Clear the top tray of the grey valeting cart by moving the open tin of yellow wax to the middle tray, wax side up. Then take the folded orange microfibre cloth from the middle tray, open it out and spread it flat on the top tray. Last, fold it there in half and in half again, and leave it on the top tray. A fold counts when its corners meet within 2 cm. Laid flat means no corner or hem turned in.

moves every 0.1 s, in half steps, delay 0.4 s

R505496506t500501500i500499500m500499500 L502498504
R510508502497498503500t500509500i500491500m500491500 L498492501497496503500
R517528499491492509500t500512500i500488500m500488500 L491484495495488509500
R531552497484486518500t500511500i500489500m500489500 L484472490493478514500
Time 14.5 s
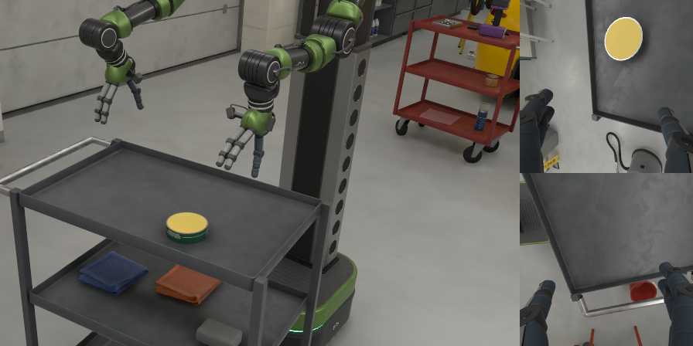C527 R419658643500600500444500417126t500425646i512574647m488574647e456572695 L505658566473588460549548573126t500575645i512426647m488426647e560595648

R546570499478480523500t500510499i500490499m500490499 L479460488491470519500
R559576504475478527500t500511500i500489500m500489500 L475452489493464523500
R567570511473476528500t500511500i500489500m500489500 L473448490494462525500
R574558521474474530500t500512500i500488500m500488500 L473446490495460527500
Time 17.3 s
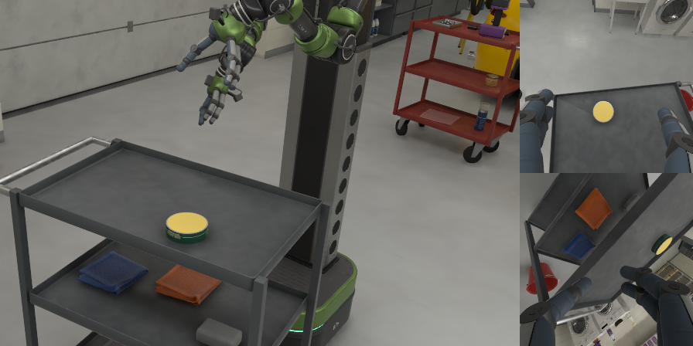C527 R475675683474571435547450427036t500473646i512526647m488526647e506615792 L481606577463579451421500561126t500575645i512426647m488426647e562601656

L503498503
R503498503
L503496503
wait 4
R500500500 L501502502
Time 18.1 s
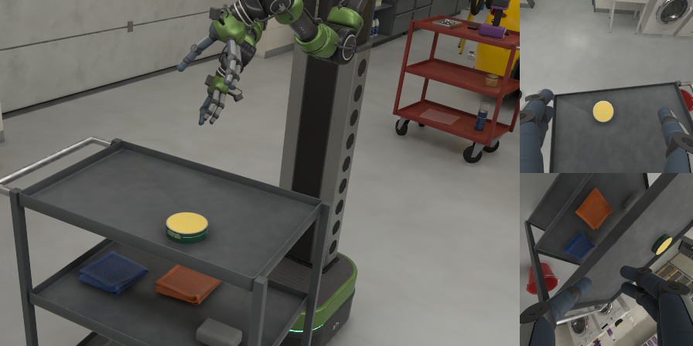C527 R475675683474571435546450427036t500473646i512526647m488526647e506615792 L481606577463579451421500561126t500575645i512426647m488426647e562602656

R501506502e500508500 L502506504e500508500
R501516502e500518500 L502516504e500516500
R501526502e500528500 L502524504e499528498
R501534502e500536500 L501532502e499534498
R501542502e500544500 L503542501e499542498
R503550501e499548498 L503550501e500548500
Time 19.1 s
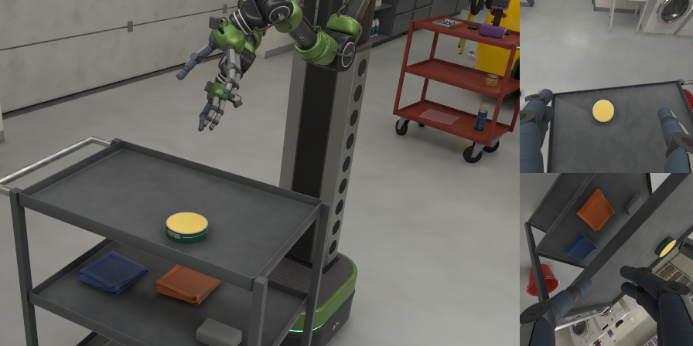C527 R475681683474571435546450427036t500473646i512526647m488526647e506621792 L481612578463579451421500561126t500575645i512426647m488426647e562608656

R500548500e502550499 L501548502e500550500
R501546502e500550500 L501546502e499548498
R501548502e500550500 L501546502e499548498
R501546502e500550500 L503546501e499548498
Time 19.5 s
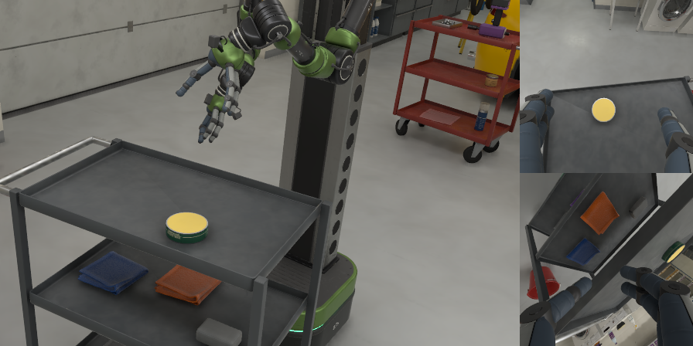C527 R475691683474571435546450427036t500473646i512526647m488526647e506630792 L481623578463579451421500561126t500575645i512426647m488426647e562617656

R501548502e500550500 L503548501e500550500
R503548501e500550500 L503548501e499550498
R503550501e500550500 L501550502e500550500
R503550501e500550500 L501548502e500550500
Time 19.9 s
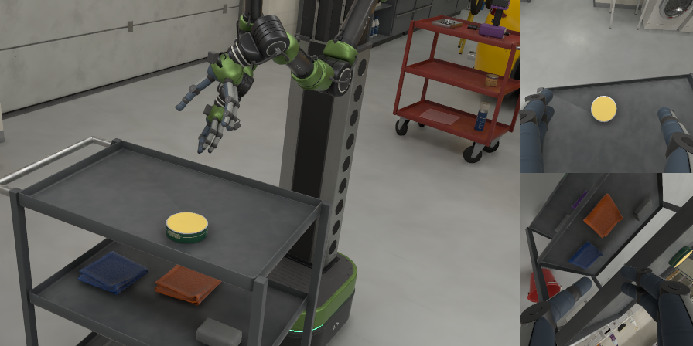C527 R475700683474571435546450427036t500473646i512526647m488526647e506639792 L481632578463579451421500561126t500575645i512426647m488426647e562626656

R500548500e500550500 L501546502e499550498
R500550500e500552500 L501548502e500550500
R501548502e500552500 L501548502e500550500
R501548502e500550500 L501548502e500550500
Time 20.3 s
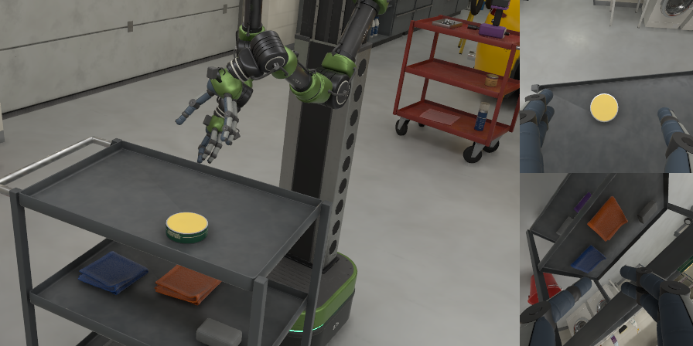C527 R475709683474571435546450427036t500473646i512526647m488526647e506648792 L481641577463579451421500561126t500575645i512426647m488426647e562635656

R501550502e500550500 L501550502e500550500
R501548502e500550500 L501548502e500550500
R501550502e500550500 L503550503e500550500
R501546502e500550500 L503546501e499550498
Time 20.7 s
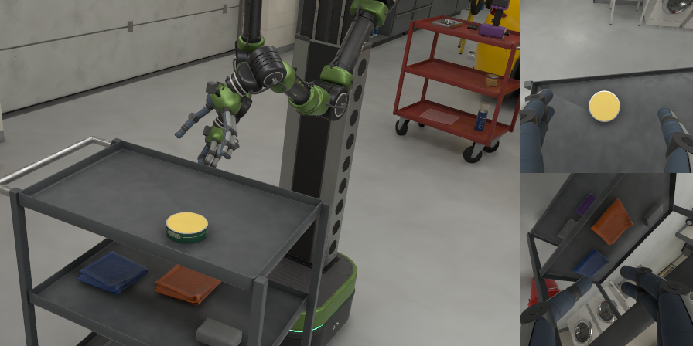C527 R475718683474571435546450427036t500473646i512526647m488526647e506657792 L481650577463579451421500561126t500575645i512426647m488426647e562644656

R501548502e500550500 L503546501e499550498
R502548499e500552500 L501546502e499550498
R502552499e499552498 L501550502e500552500
R502550499e500552500 L501550502e500550500
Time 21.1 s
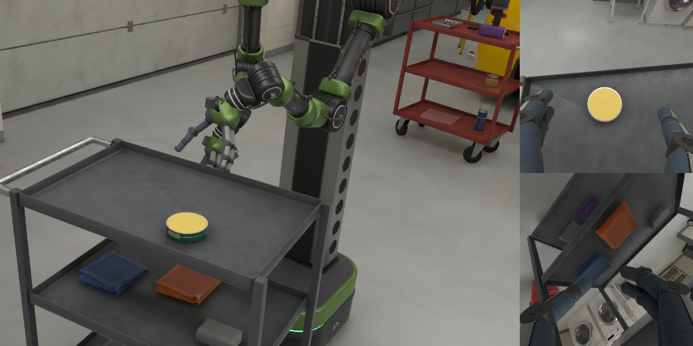C527 R475727683474571435546450427036t500473646i512526647m488526647e506666792 L481659578463579451421500561126t500575645i512426647m488426647e562653656

R501548502e500550500 L501550502e500550500
R501546502e500550500 L501546502e500548500
R501548502e500550500 L501546502e500548500
R501548502e500550500 L501546502e500550500
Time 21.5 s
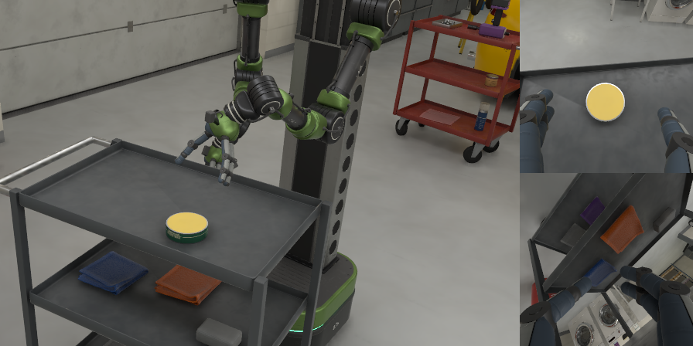C527 R475736683474571435546450427036t500473646i512526647m488526647e506675792 L481667578463579451421500561126t500575645i512426647m488426647e562662656

R501548502e500550500 L501548502e499550498
R500544500e500550500 L503544501e499550498
R500538500e501550502 L503536501e498546495
R500528500e500538500 L503526501e498536496
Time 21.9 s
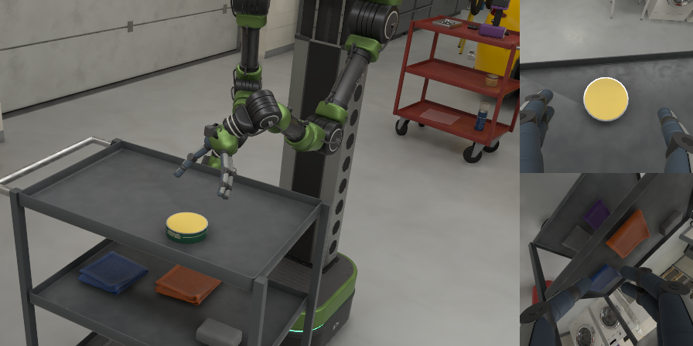C527 R475745683474571435546450427036t500473646i512526647m488526647e506684792 L481676578463579451421500561126t500575645i512426647m488426647e562671656

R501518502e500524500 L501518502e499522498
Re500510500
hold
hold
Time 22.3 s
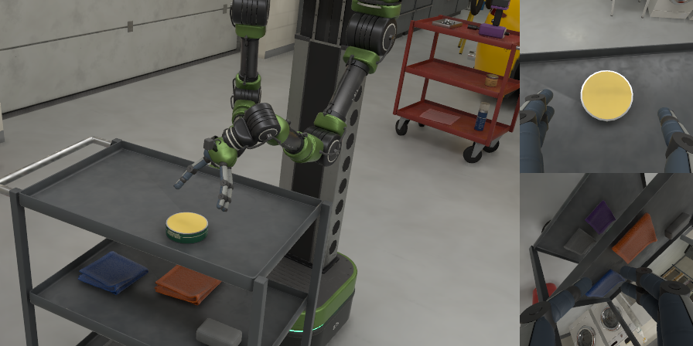C527 R475753683474571435546450427036t500473646i512526647m488526647e506693792 L481685578463579451421500561126t500575645i512426647m488426647e562679656

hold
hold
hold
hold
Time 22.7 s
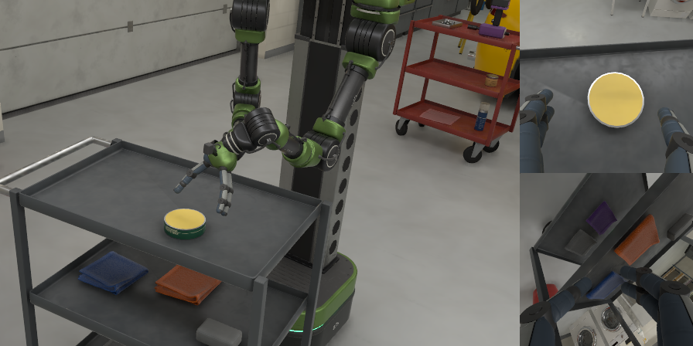C527 R475755683474571435546450427036t500473646i512526647m488526647e506696792 L481687578463579451421500561126t500575645i512426647m488426647e562682656

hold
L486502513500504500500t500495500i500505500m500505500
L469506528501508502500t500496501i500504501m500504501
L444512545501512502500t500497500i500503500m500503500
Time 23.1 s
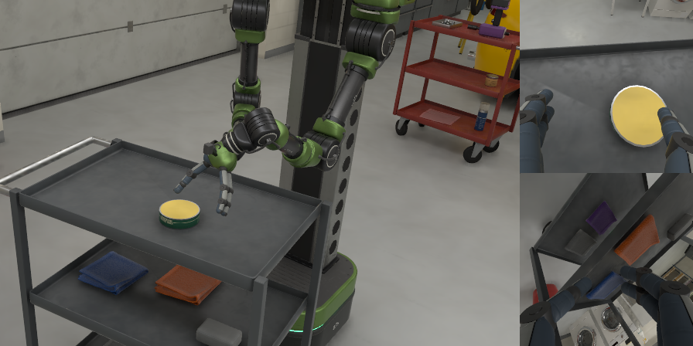C527 R475755683474571435546450427036t500473646i512526647m488526647e506696792 L481687578463579451421500561126t500575645i512426647m488426647e562682656

L433518555500514500500t500496501i500502501m500502501
L434528552500514500500t500490503i500507502m500507502
L449538543498512501500t500498500i500501500m500501500
L470546527t500494501i500505501m500505501
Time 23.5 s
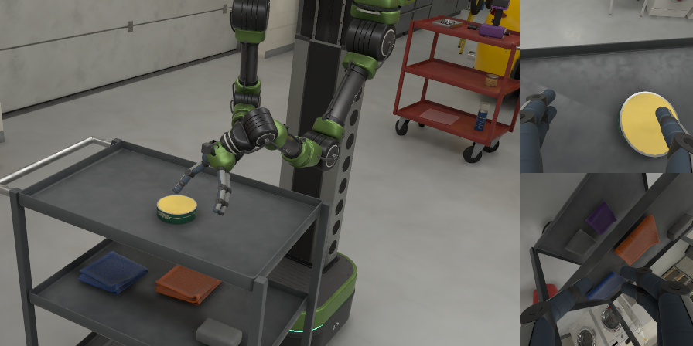C527 R475755683474571435546450427036t500473646i512526647m488526647e506696792 L479687579462579452422500562125t500572646i512430647m488430647e561682656

L486546513501504502500t500503499i500498499m500498499
L497542503t500505498i500497498m500497498
L501536502
L503526501i500498499m500498499
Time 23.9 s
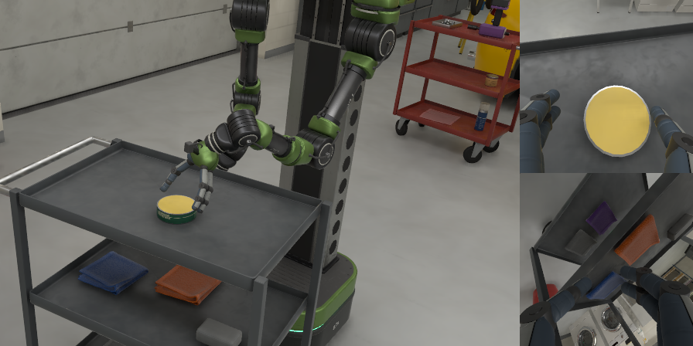C527 R475755683474571435546450427036t500473646i512526647m488526647e506696792 L468692588458579455427500569114t500565648i512434648m488434648e557682659

hold
hold
hold
Lt500495500i500505500m500505500
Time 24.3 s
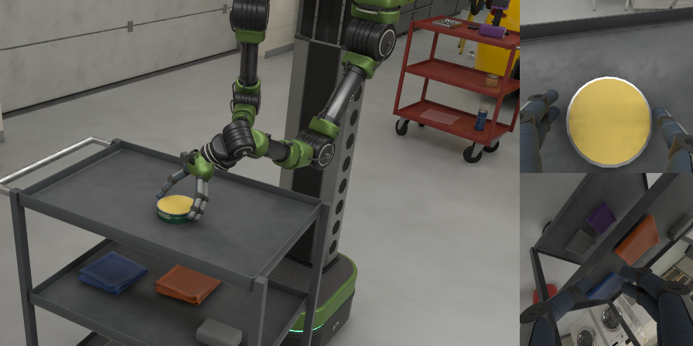C527 R475755683474571435546450427036t500473646i512526647m488526647e506696792 L466700590457579456428500570120t500569646i512432647m488432647e558684661

Lt500488500i500512500m500512500
Lt500488500i500512500m500512500
Lt500497500i500512500m500512500
Lt500499500i500499500m500499500
Lt500494501i500501501m500502501
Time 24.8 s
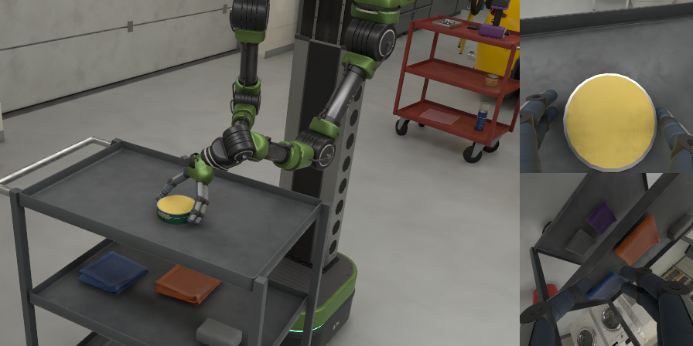C527 R475755683474571435546450427036t500473646i512526647m488526647e506696792 L466702590457579456428499570120t500569645i512432647m488432647e559684662

Lt500487502i500505502m500506502
Lt500484502i500510502m500510502
Li500509501m500511501
Lt500484500i500511500m500515500
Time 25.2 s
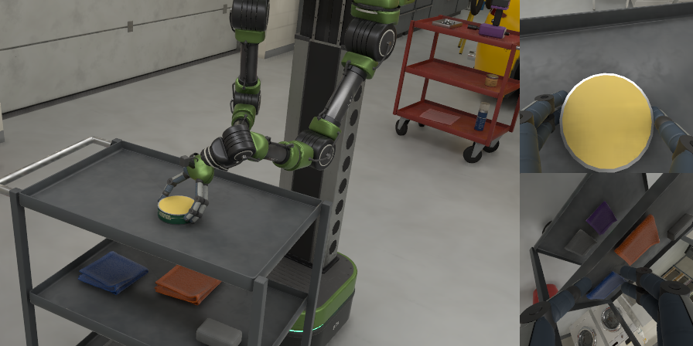C527 R475755683474571435546450427036t500473646i512526647m488526647e506696792 L466702590457579456428499570101t500562645i512445647m488444646e559684662

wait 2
Lt500485501m500514501
hold
L502494504
L506472508
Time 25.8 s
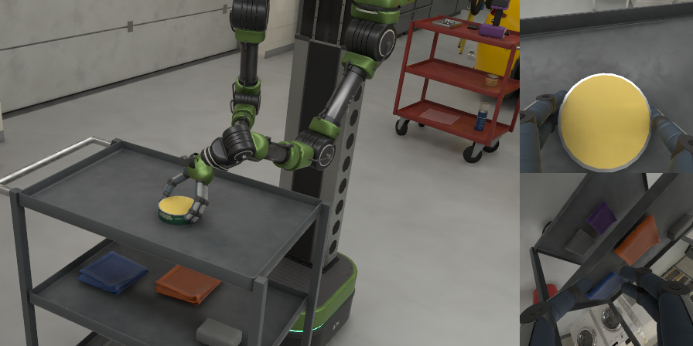C527 R475755683474571435546450427036t500473646i512526647m488526647e506696792 L466702590457579456428500570096t500557645i512445647m488443647e559684662

L513448518
L530422537498498501500
L551416558
L573434577500494500500
L588462587500492500500
L596486590500492500500
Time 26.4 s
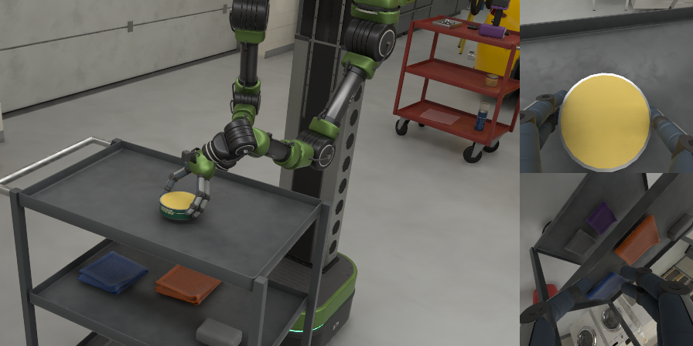C527 R475755683474571435546450427036t500473646i512526647m488526647e506696792 L467697591457579456428499570096t500557646i512445647m488443647e559684662

L599496591500492500500
L600500593500492500500
L600502593502492499500
L600502593501492497500
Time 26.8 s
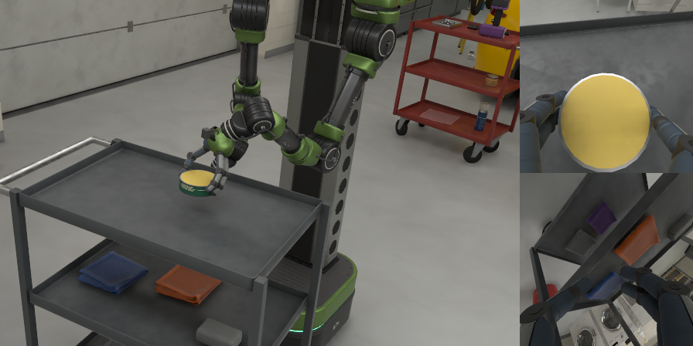C527 R475755683474571435546450427036t500473646i512526647m488526647e506696792 L479687604458578454426500567096t500557646i512446647m488443647e564689668

L600502593503494497500
L599500591509498496500
L598500589517502494500
L589500578526510495500
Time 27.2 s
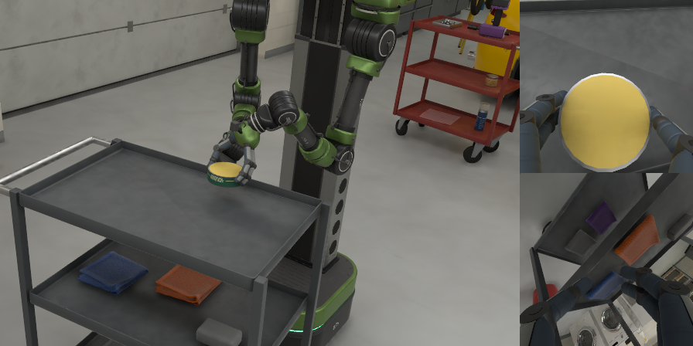C527 R475755683474571435546450427036t500473646i512526647m488526647e506696792 L497687620460578452423499564096t500557646i512446647m488443647e577697682

L579504567534516498500
L570516558537520503500
L565532556533520509500
L556558551515512513500
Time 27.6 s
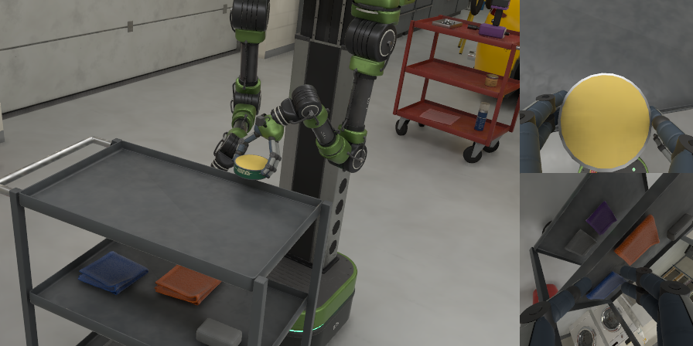C527 R475755683474571435546450427036t500473646i512526647m488526647e506696792 L514688636462582457422497563096t500557646i512446647m488443647e590700695

L545578545497500517500
L528582533480486514500
L514576520470476507500
L505578511468472497500
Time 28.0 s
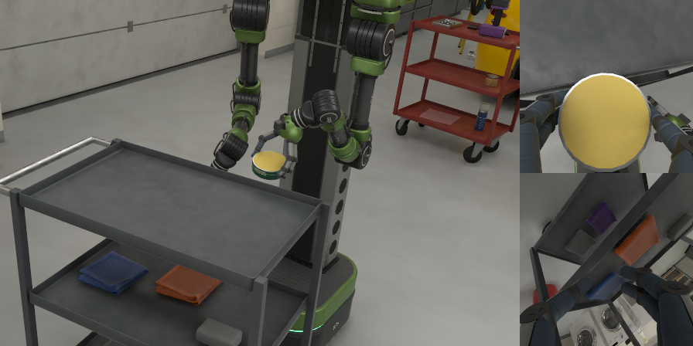C527 R475755683474571435546450427036t500473646i512526647m488526647e506696792 L526692647456587479430482569096t500557646i512445647m488443647e596700702

L503592507470472492500
L502608505476478487500
L502620505485484487500
L501626506493492490500
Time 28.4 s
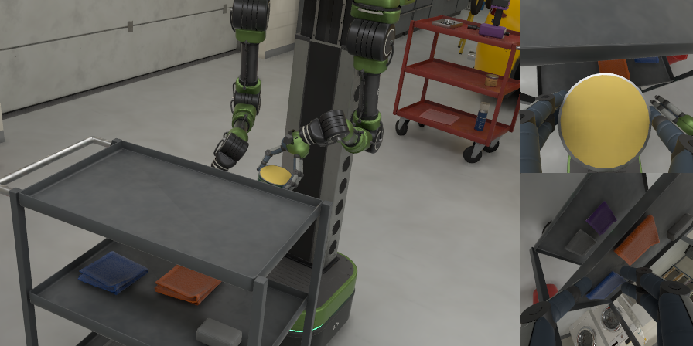C527 R475755683474571435546450427036t500473646i512526647m488526647e506696792 L531706652453581465426485565096t500557646i512445647m488443647e609696726

L501630506
L502630504
L503628501
L498626490500498500500
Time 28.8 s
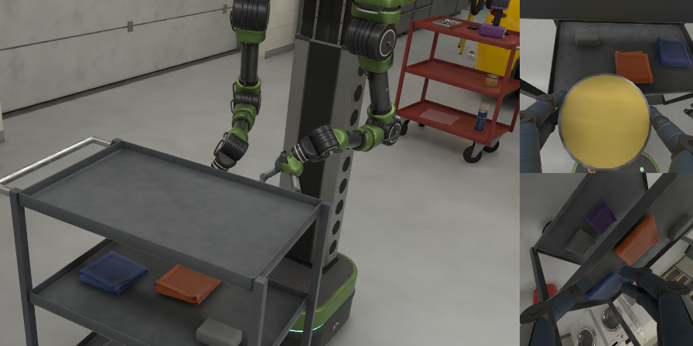C527 R475755683474571435546450427036t500473646i512526647m488526647e506696792 L531726652464579450417498556096t500557646i512445647m488443647e624690732

L493620475
L484600446500494500500
L473576418500492500500
L465546395500490500500
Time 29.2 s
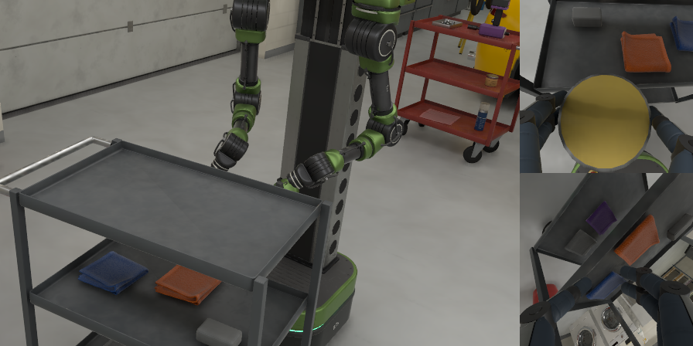C527 R475755683474571435546450427036t500473646i512526647m488526647e506696792 L532749652465579449417500556096t500557646i512445647m488443647e626690731

L462526383500490500500
L461514377500492500500
L462512379
L465520391
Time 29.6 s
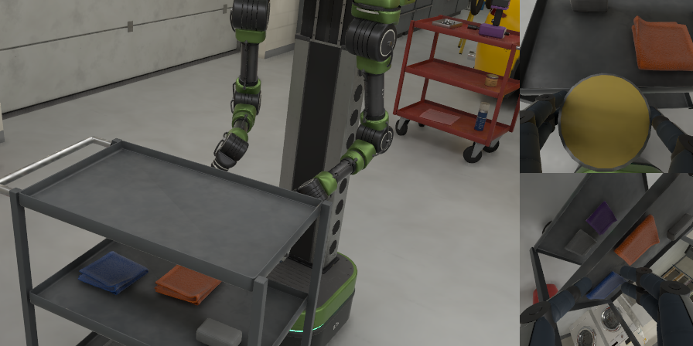C527 R475755683474571435546450427036t500473646i512526647m488526647e506696792 L528767642467579448415500553096t500557646i512445647m488443647e617695725

L471530408
L482542442
L492546473
L500538496
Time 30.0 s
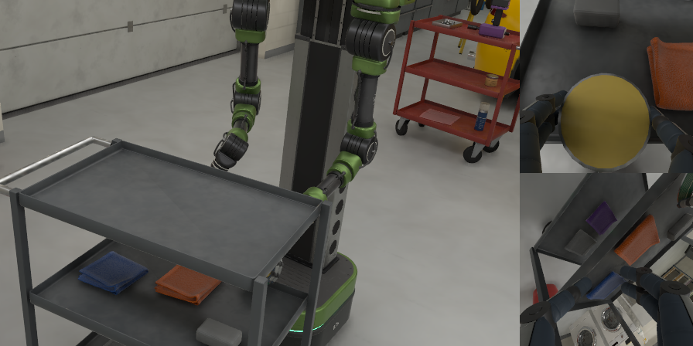C527 R475755683474571435546450427036t500473646i512526647m488526647e506696792 L521771620469579446413499549096t500557646i512445647m488443647e602700710

L501524502
L502510504
hold
L501498502
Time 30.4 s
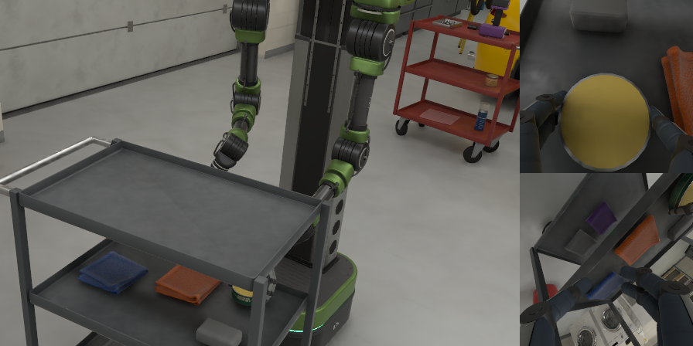C527 R475755683474571435546450427036t500473646i512526647m488526647e506696792 L518779610469579447413499549096t500557646i512445647m488443647e593700698

hold
hold
L501498502t500493501i500505501m500507501
Lt500499500i500500501m500500501
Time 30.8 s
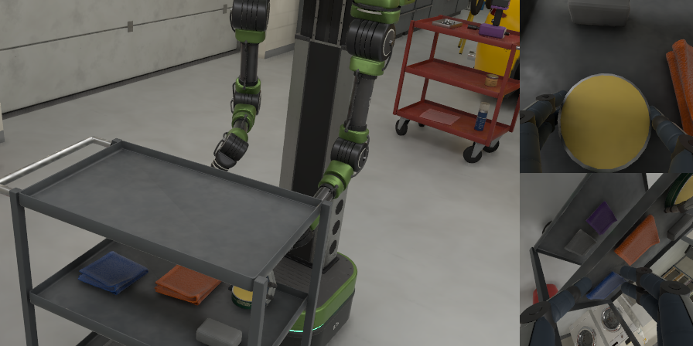C527 R475755683474571435546450427036t500473646i512526647m488526647e506696792 L518782610469579446413500549096t500557646i512445647m488443647e592700697

Lt500501500i500499500m500498500
Lt500503500i500498500m500498500
Lt500504500i500497500m500497500
Lt500508500i500492500m500493500
Lt500509500i500490499m500492500
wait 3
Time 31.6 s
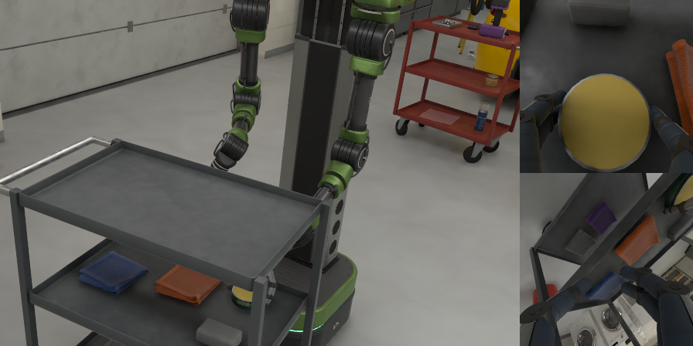C527 R475755683474571435546450427036t500473646i512526647m488526647e506696792 L518782610469579446413500549104t500561646i512442648m488439647e592700697

Li500499500
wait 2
R493508484497492503500 L504478514
R482518464494484507500 L509456529
R469530442492472512500 L518436558
R461538425491466515500 L521428580500502500500
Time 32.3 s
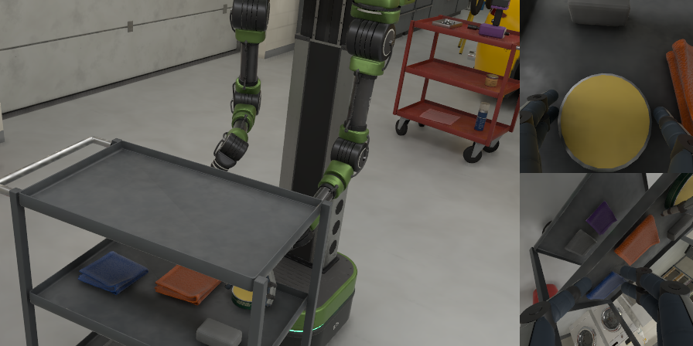C527 R475755683474571435546450427036t500473646i512526647m488526647e506696792 L518782610469579446413500549120t500569645i512432647m488432647e593700697

R452542410491464515500 L527436602500506500500
R448542401491468515500 L527446613500508500500
R445538393494476511500 L527450617500508500500
R446532391495484509500 L525442612500508500500
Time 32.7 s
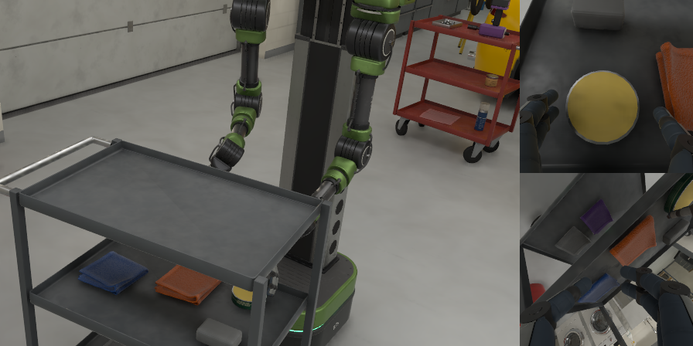C527 R471759676478568430557450434036t500473646i512526647m488526647e507697788 L520774616469579446413500549120t500569645i512432647m488432647e596700703

R445526389497490503500 L519420595502508499500
R445522389 L514402573504506498500
R447518388 L507384543505504498500
R448518392 L503376521505502498500
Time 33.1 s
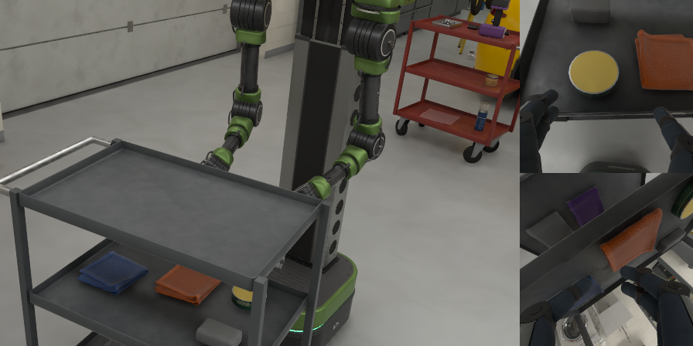C527 R462767658487563423571453448036t500473646i512526647m488526647e507700774 L524764636468579448415500553120t500569645i512432647m488432647e609698718

R457514410 L499370503505502498500
R467510434 L498370496506500495500
R483504462 L498368495506500495500
L497368493506500495500
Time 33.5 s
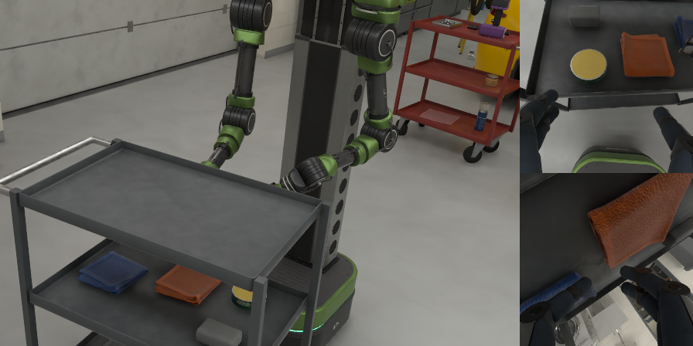C527 R452771638489562422574453451036t500473646i512526647m488526647e500700752 L527746648467580451417500556120t500569645i512432647m488432647e621693726

L494368492511502495500
L494370487515504493500
L491372480521506488500
L488376468520506486500
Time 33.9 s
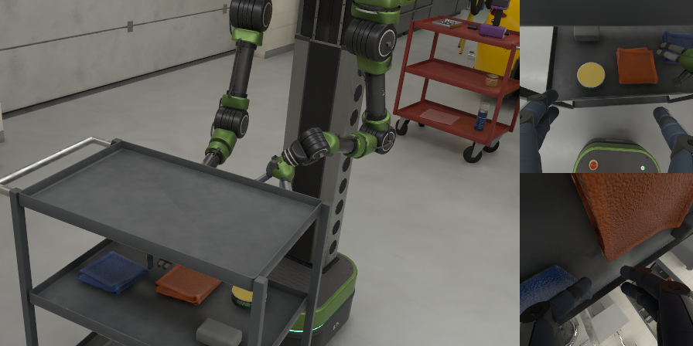C527 R447773626488562423573453451036t500473646i512526647m488526647e494696736 L526723647469583454417500556120t500569645i512432647m488432647e618694724

L480386447511498491500
L474404428499490498500
L467424409492486502500
L463440396493486503500
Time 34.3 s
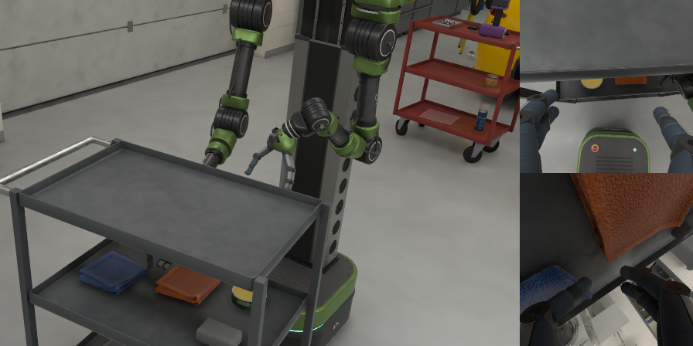C527 R447773626488562423573453451036t500473646i512526647m488526647e494696735 L525700645472588463418498558120t500569645i512432647m488432647e605699712

L459450387496486502500
L458456385502488499500
L458458385503490497500
L459458391503490497500
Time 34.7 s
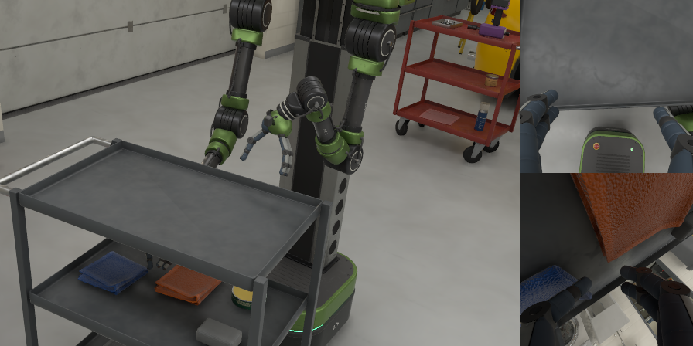C527 R447773626488562423573453451036t500473646i512526647m488526647e494696735 L520684632475589462416500554120t500569645i512432647m488432647e586700690

L467464409504492498500
L476472432502494499500
L487484462
hold
